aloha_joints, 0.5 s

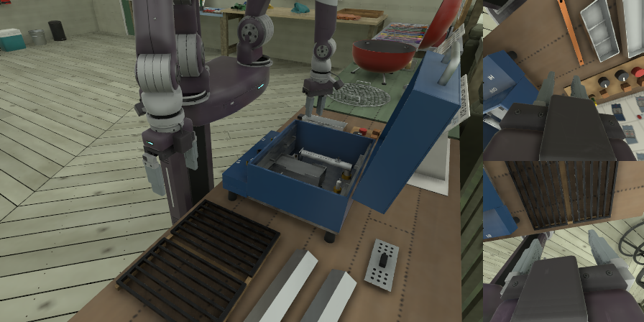R joints 57 3 30 127 1 21 -58, 198 -396 217, 0 1 -100, 0 -100 -1, 94. L joints 9 9 43 121 -2 8 134, 295 225 149, -1 0 -100, 63 78 -1, 35. Torso joints 727. Base. Camera 582 -745 594, -44 70 -56, 85 53 0
[0.152, 0.160, 0.755, 2.103, -0.034, 0.137, 2.344, 0.37, 0.991, 0.059, 0.519, 2.214, 0.018, 0.361, -1.009, 1.00, 0.727, 0.000, 0.000, 0.000]

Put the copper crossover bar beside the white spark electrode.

[0.384, 0.221, 1.111, 1.804, -0.062, 0.009, 2.690, 0.37, 0.990, 0.059, 0.519, 2.214, 0.016, 0.360, -1.006, 1.00, 0.727, 0.000, 0.000, 0.000]
